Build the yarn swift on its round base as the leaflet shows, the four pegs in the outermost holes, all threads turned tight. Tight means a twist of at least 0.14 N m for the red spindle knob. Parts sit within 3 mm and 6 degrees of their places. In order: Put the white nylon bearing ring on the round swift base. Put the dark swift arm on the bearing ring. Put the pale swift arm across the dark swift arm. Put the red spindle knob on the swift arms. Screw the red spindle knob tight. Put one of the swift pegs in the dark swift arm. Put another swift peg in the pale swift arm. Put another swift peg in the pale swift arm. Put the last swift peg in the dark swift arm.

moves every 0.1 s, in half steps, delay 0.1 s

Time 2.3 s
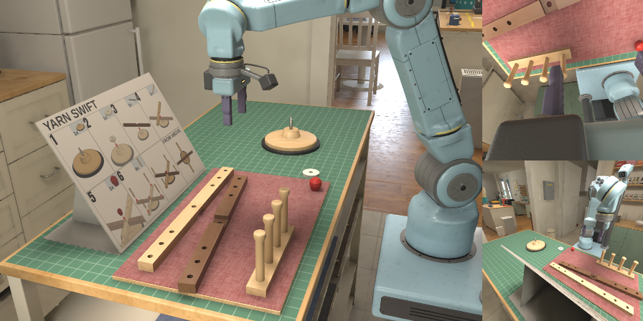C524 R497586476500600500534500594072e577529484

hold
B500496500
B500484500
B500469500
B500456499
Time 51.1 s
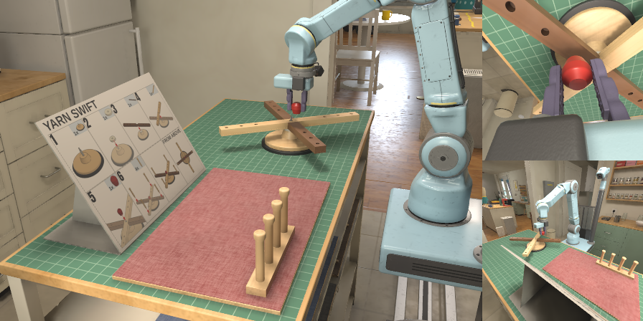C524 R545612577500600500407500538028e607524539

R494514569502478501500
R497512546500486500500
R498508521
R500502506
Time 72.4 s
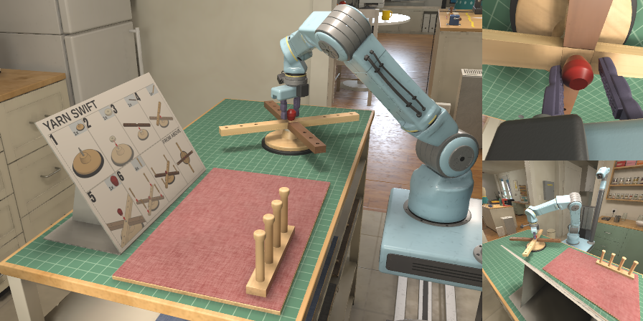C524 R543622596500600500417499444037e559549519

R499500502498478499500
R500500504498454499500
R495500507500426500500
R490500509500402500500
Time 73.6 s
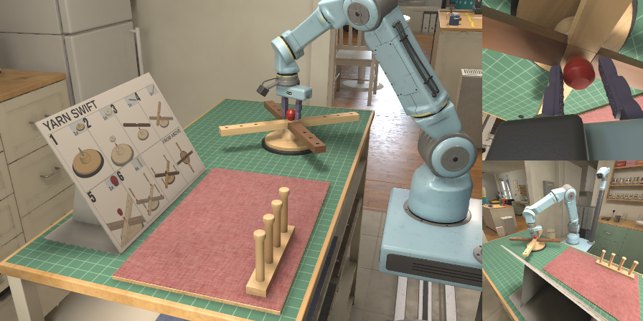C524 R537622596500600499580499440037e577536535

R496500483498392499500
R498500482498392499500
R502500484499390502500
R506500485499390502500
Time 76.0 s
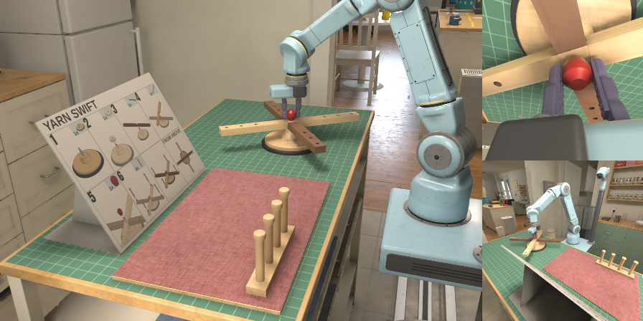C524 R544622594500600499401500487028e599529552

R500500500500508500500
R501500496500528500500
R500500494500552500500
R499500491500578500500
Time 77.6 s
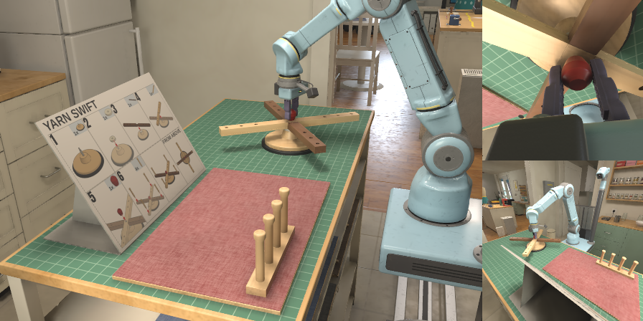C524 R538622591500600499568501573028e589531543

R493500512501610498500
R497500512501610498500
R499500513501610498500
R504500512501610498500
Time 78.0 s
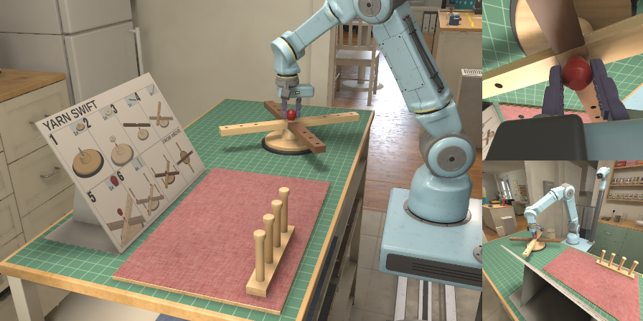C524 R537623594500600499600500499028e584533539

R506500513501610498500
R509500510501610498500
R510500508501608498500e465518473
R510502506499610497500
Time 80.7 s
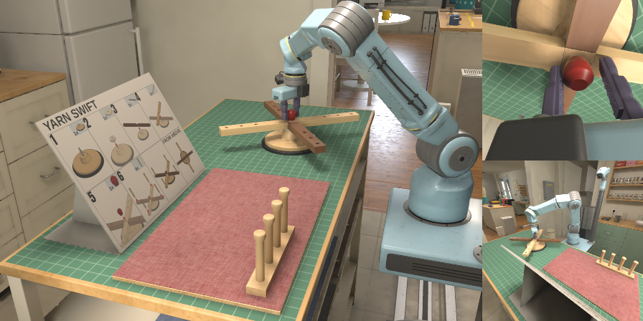C524 R543623596500600500422500437037e562547521

R488500508498396499500
R485500505497392501500
R484498502499392502500
R484498498500392500500
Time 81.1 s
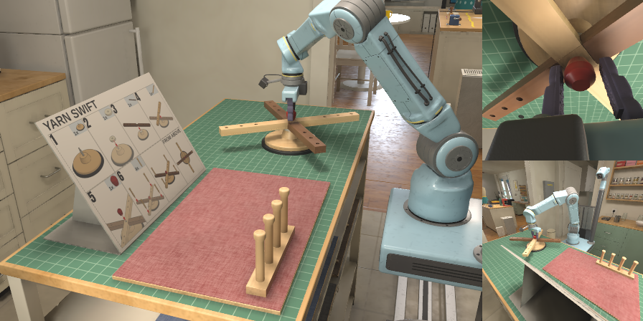C524 R541623598500600499488499401037e570540529

R485500494500390500500
R486500492500390500500
R489500489500392500500
R490500487498392499500
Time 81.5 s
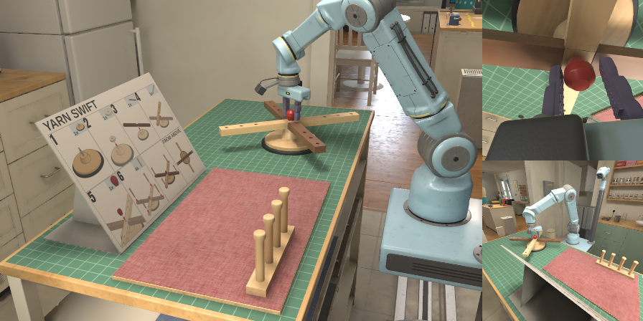C524 R538623597500600500566500425037e577536535

R493500484498390499500
R498500484499390502500
R500500483499390502500
R504500484500392500500
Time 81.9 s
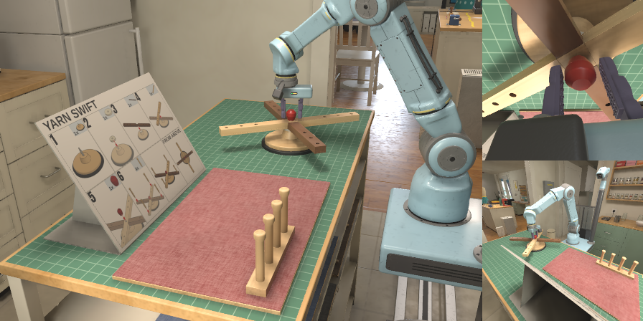C524 R536623594500600499600500499037e583533540

R506498485500390500500
R510498487500390500500
R513500490500392500500
R514500493500392500500
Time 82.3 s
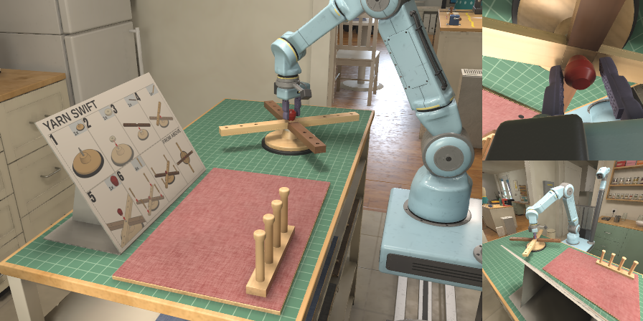C524 R538623591500600499568500573037e589531543

R517500496500394500500
R517500500500394500500
R514500501500396500500
R514500503500398500500
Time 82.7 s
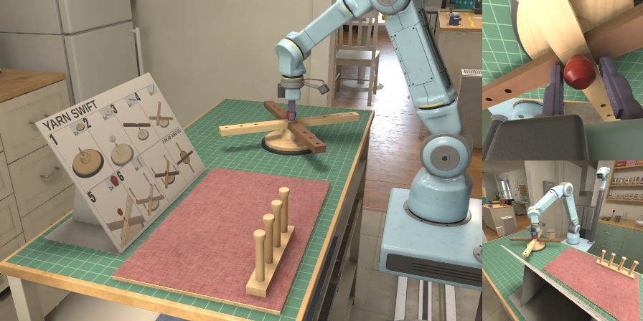C524 R541623590500600500494500600037e594529546

R514500508499400502500
R511500511497402501500
R510500513500400500500e507500509
R507500514500400500500
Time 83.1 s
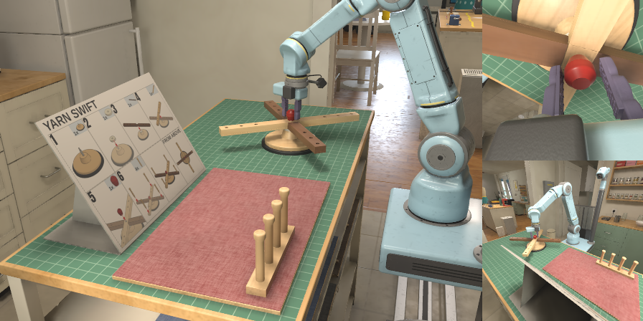C524 R544623591500600499426501567037e598529549

R506500513500402500500
R499500513500418500500
R494500509500440500481
R496500505500466500500
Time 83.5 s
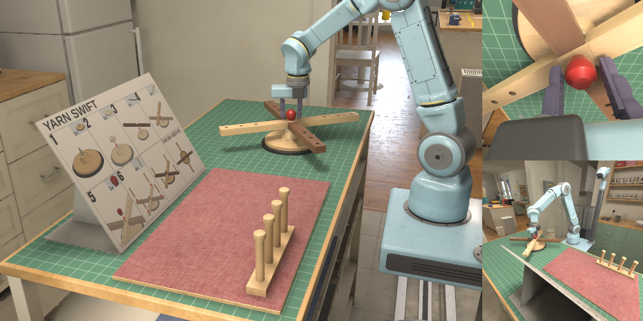C524 R545623594500600500400500502037e599529551

hold
hold
hold
R501500496500516500500
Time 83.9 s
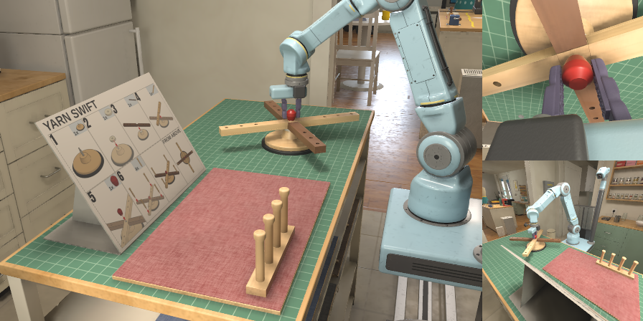C524 R544623594500600500401500487029e599529552

R500500494500538500500
R499500491500566500500
R498500488500588500500
R496500488500598500500
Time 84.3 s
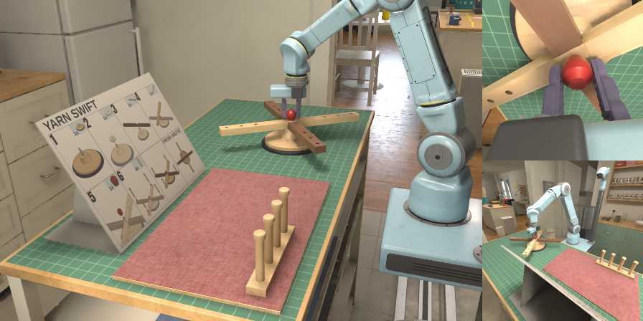C524 R544623593501600500401501515029e598529551

R494500489500600500500
R491500490500602500500
R488500493500604500500
R487500495500604500500
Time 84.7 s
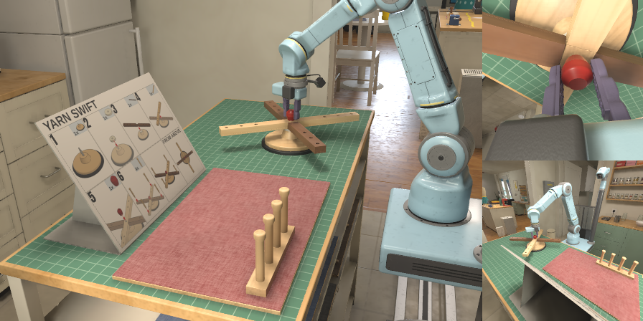C524 R543623591500600499438501579029e596529548

R486500499500604500500
R485500500500606500500
R486500503501608498500
R486500507501608498500
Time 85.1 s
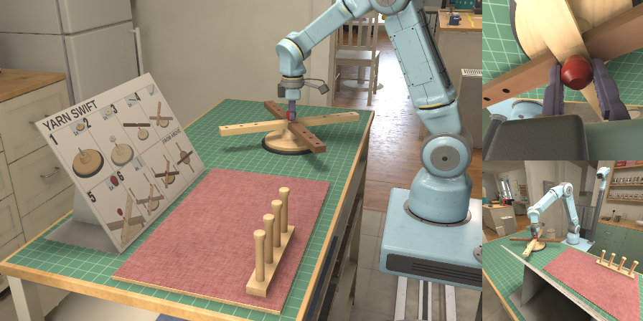C524 R540623590500600499513501599029e593530545

R487500510502608501500
R489500511502608501500e473510481
R492500514501610498500
R496500516501610498500
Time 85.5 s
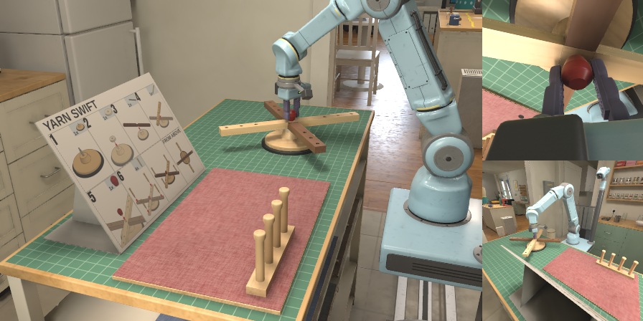C524 R538623591500600499582501557029e587531542

R498500516503610499500
R502500516501608498500
R505500515501608498500
R507500514501610498500
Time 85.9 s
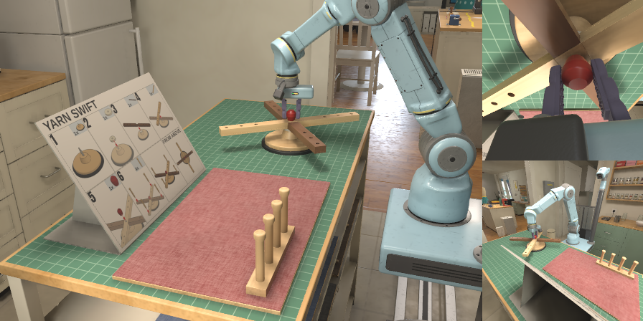C524 R537623594500600499597500478029e582534538

R510500513501610498500
R513500510501610498500
R515500506501610498500e465518469
R516500504499608497500
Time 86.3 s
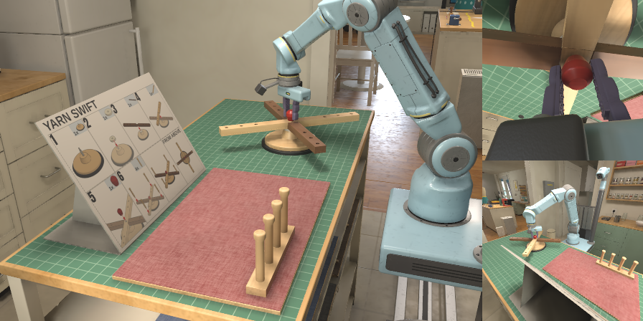C524 R538623597500600500548500413029e576536534

R517500500499608497500
R516498498500612500500
R516498493500610500500
R514498491500604500500
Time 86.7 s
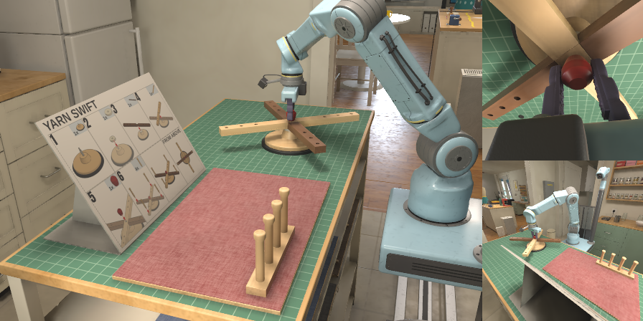C524 R541623597500600500469500405029e568541527

R510498491500580500500
R505500493498554499500
R501500496498530499500
R501500498
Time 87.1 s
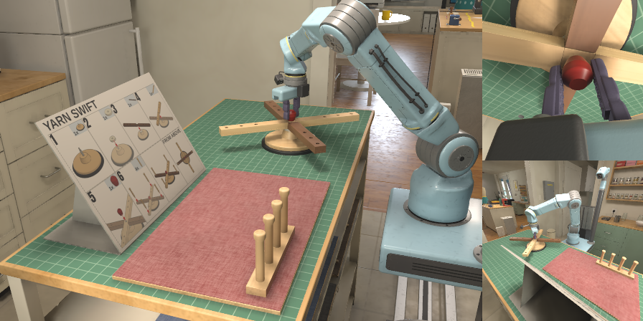C524 R543623596500600500423500436029e562547521

hold
hold
R501500498500502500513
hold
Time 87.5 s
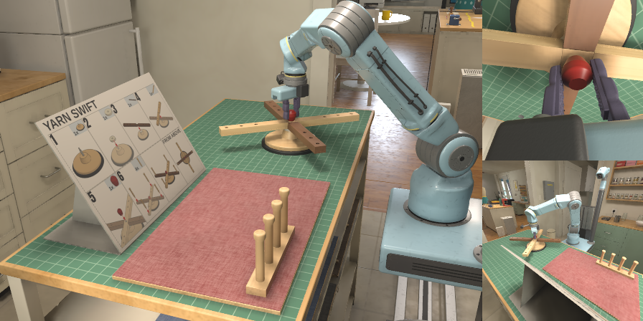C524 R543623596500600499418500442028e561547520

hold
hold
hold
hold
R504488501
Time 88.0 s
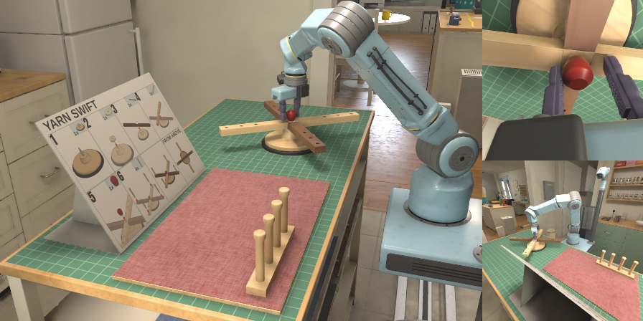C524 R544623596500600499418500443041e561548520

R505472504
R504448500500496500500
R500434489500486500494
R495440457500454500500
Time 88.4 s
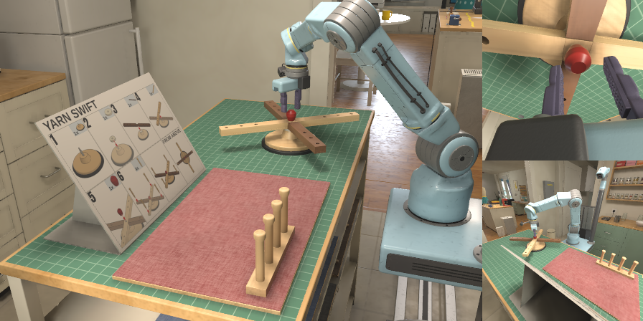C524 R544615596500600499419500441041e564545520

R491458425500422500500
R489476408500404500500
R490486406500402500500
R488492405500400500500
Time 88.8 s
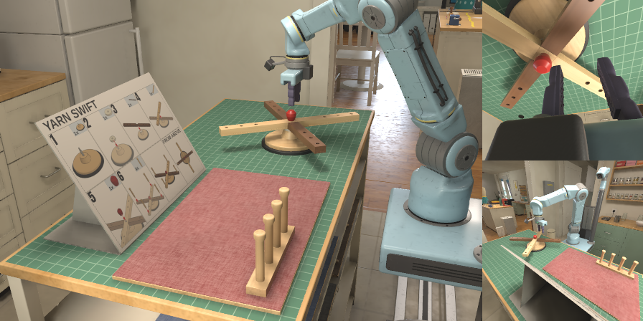C524 R542607580500600499466499406035e581534514

R489492403500398500500
R488494405500400500500
R488494405500400500500
R488496405499402497500
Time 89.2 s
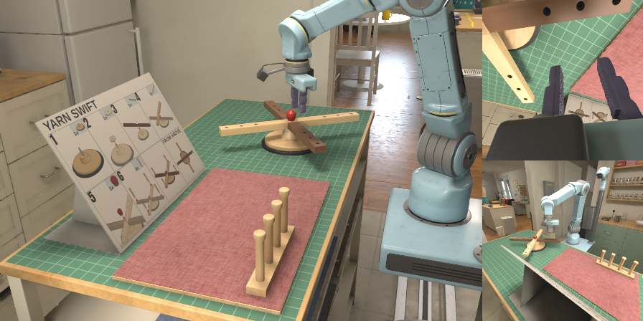C524 R539605558500600500542500409035e600526514

R489498403499400497500
R489500403500400500500
R490500406500400500500
R490500406498402499500
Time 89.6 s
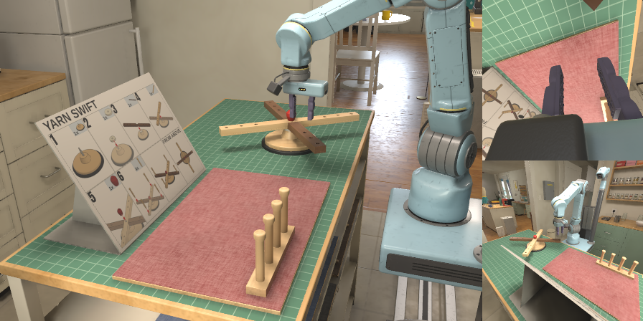C524 R537605537500600500593500464035e609523517

R488500405498402499500
R489500403500400500500
R489500403500400500500
R489500403500398500500
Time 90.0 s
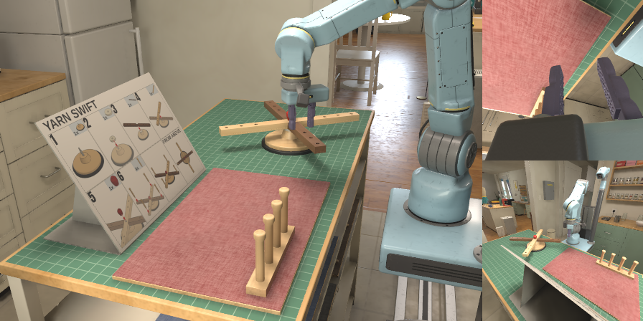C524 R534605516500600500592500539035e610523515

R490502406500400500500e487508467
R489502403500398500500
R489502403500400500500
R488502405498400499500
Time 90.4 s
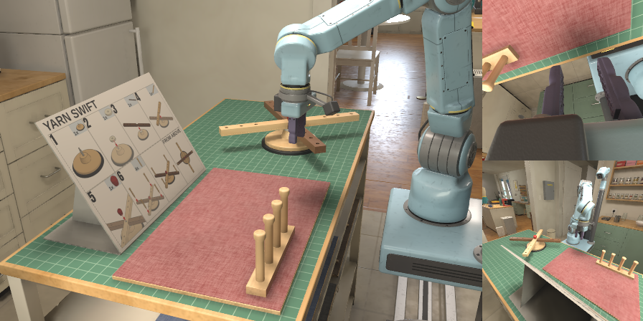C524 R532605496500600500539500592035e607525509

R489506403500400500500
R490510406500400500500
R489512408500400500500
R488516409500404500500
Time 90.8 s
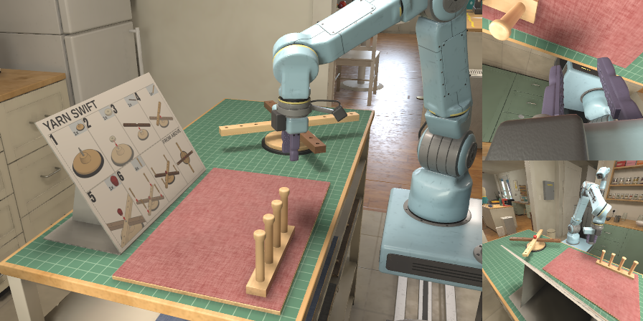C524 R529606475500600500465500594035e602528502

R491520415500410500500e470522460
R493518435498432499500e478518468
R496512455498454499500
R497506480499476502500
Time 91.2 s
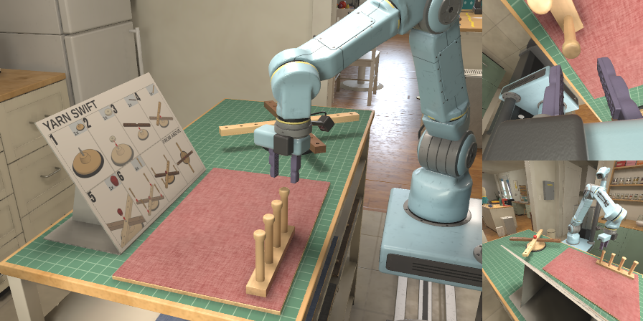C524 R527610458501600500418500558035e595532494

R498502493
hold
hold
R500516504
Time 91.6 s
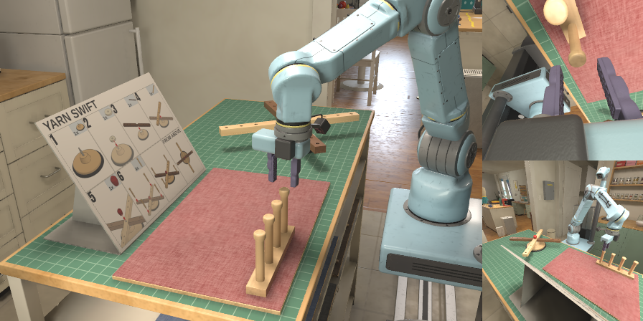C524 R527610457500600500415500552035e594533493

R499532508498500499500
R498542506
R499544504
R499548502
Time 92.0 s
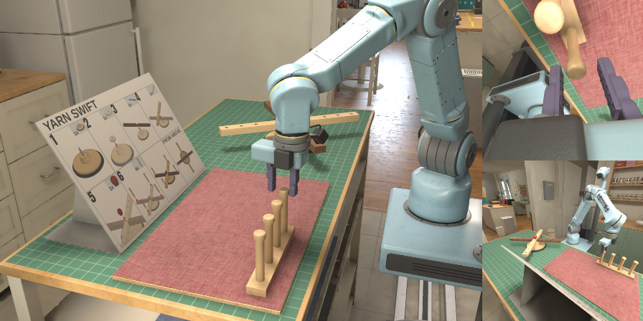C524 R526617458500600499415501552035e593534492

R497544501
R497532503
R495520502
hold
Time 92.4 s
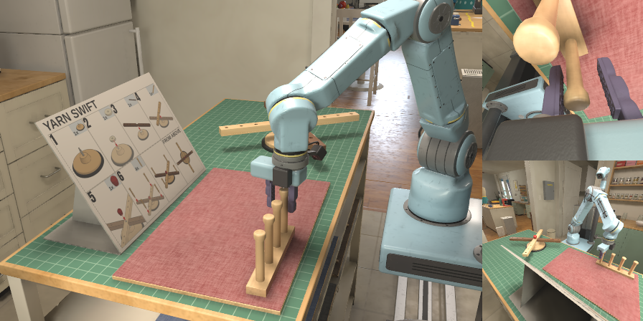C524 R526625458500600500415500552035e590536490

R500502500
R502500501500500500465
R500500500
hold
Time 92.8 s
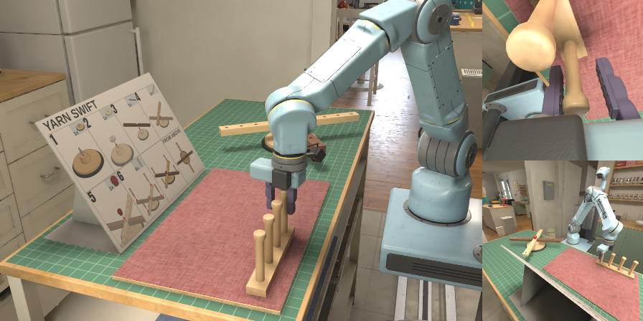C524 R526626458500600500415500552034e589536490

hold
hold
hold
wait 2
R499484502
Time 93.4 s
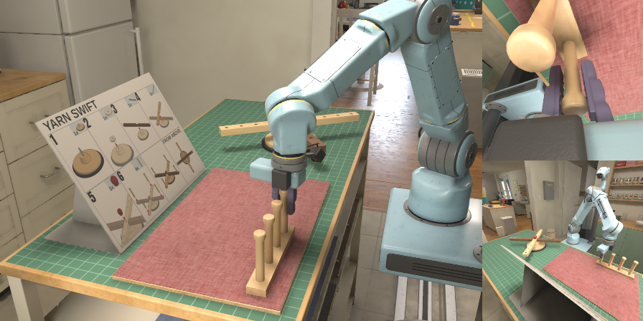C524 R525626458500600500415500552019e589536490

R499466502
R500450500
R500442500
R500444500
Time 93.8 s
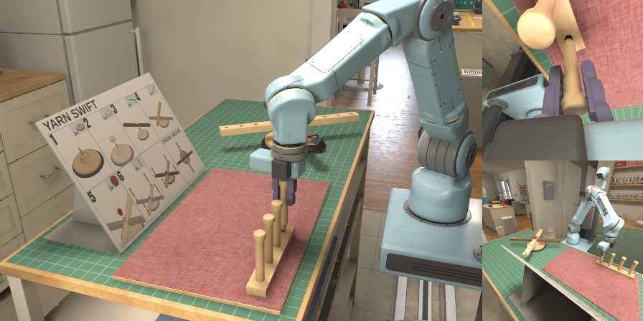C524 R525620458500600500415500552019e591535492

R500456500
R500476500
R500492500
hold
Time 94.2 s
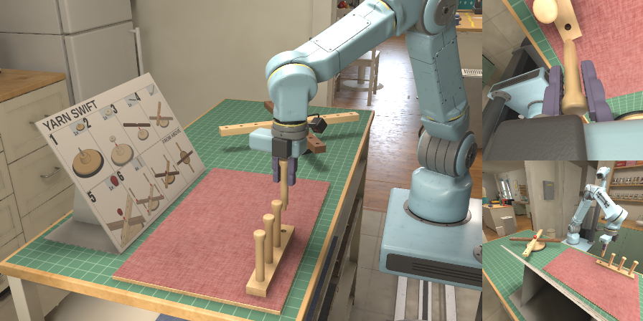C524 R525610458500600500415500552019e593533494

hold
R501498520500504500500
R500494543500508500500
R499488568500510500500
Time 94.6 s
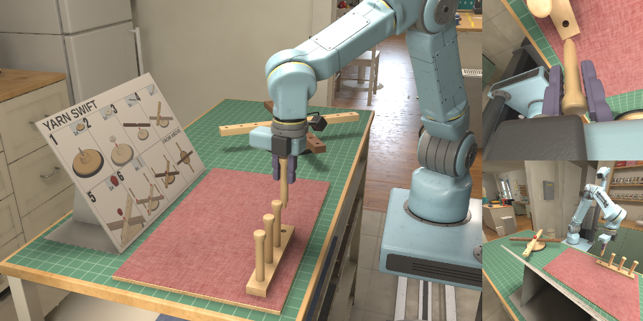C524 R525610461500600500416500554019e594532495

R500486586502512501500e521482534
R502486600502516501500e524482537
R501486606500518500500
R498488609500516500500
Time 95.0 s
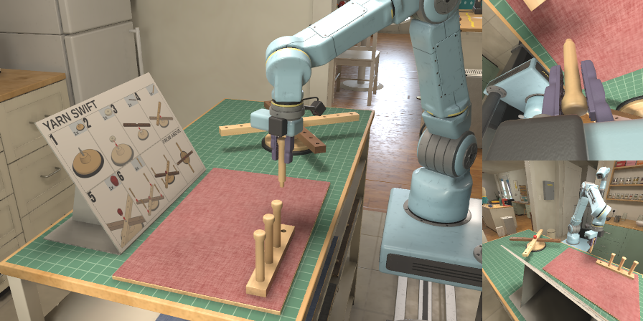C524 R526607481500600500422500562019e598529503

R499490605501516498500
R499490605501516498500
R499490605502516501500
R502492604502516501500
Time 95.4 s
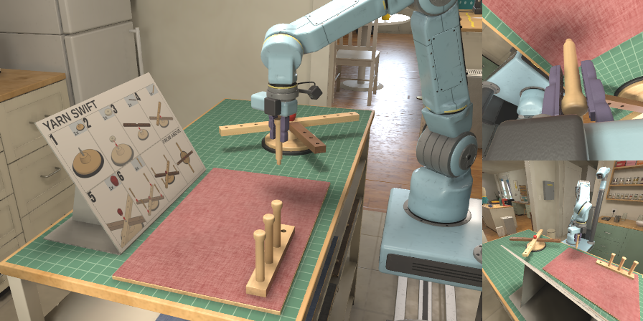C524 R526605504500600500430501571019e601526512

R501494606500518500500
R499496607500518500500
R499496605502516501500
R499496605502516501500
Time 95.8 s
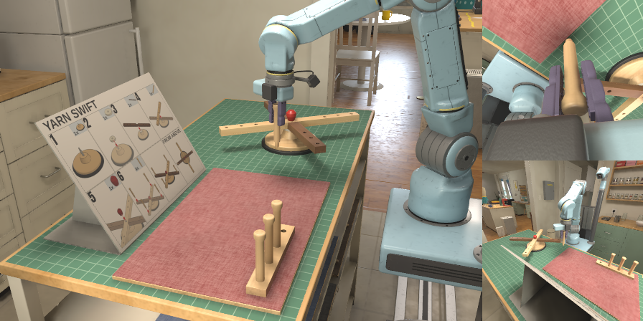C524 R526604527500600500440500580019e602525518

R501496606500516500500e484504513
R501498608500518500500
R499496605500516500500
R501496608500516500500
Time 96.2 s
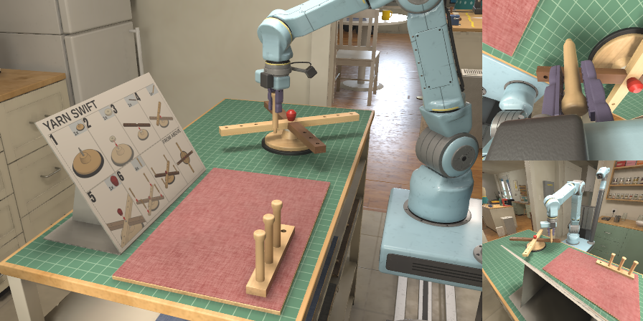C524 R526603547500600500449500586019e599526522

R499496605500516500500
R500496603502518501500
R502496604502518501500
R501498606500516500500
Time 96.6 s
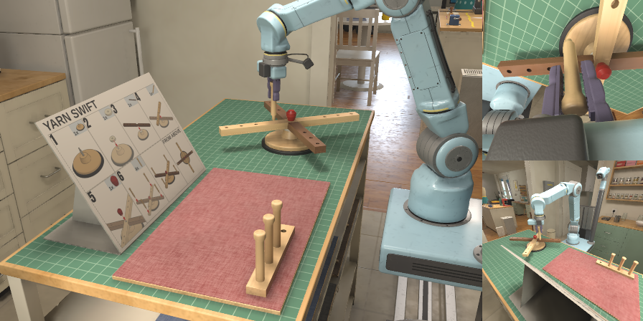C524 R527602574500600500463500593019e592528528

R499498605500516500500
R499498605500516500500e452528541
R501498606502518501500
R500502603502516501500
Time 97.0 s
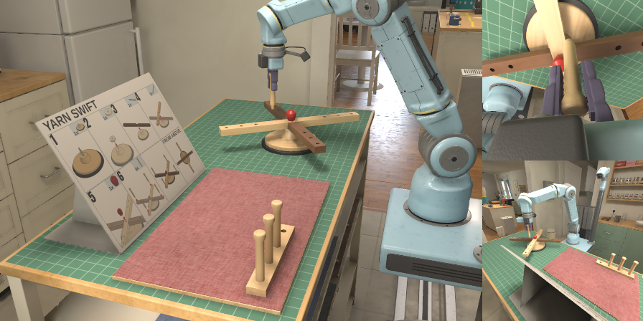C524 R527601597500600500474500597019e582533537

R501504606500516500500
R501508608500518500500
R501510606500518500500
R500512599499516502500
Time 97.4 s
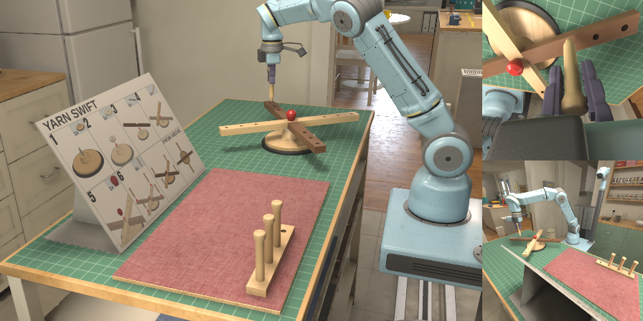C524 R527602620500600500487500599019e573542551

R500516592501514503500e472552571
R500514571502510501500
R499508545500508500500
R501504524
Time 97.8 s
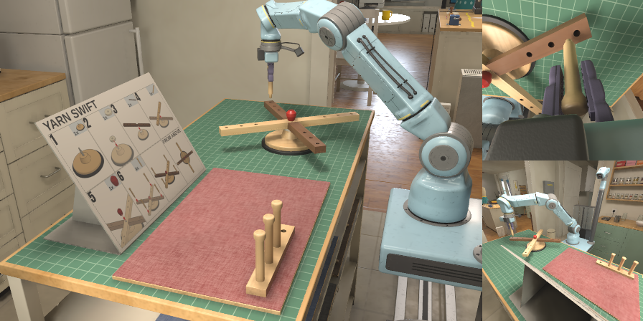C524 R528605638500600500496500600019e568552565

hold
hold
R500500500
hold
R500504500
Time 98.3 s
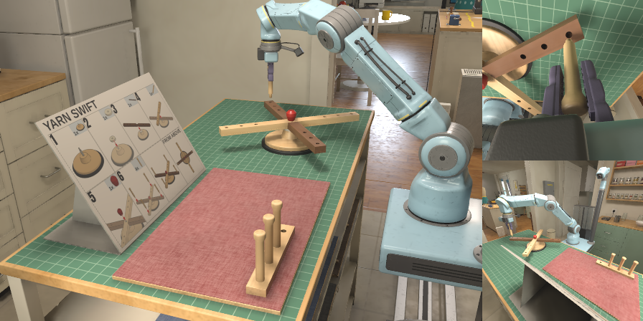C524 R528605640500600500498500600019e567554568

R500508500
R497512501
R497510501
R500510500
